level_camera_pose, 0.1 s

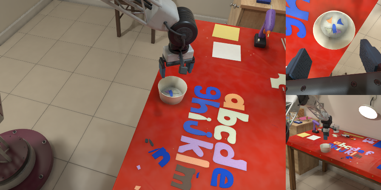R 121 598 628, 1 100 0, -97 1 -24, 94. Camera 1507, 0 76 65, 100 0 0
R530649407501600500403501476094

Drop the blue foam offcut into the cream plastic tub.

hold
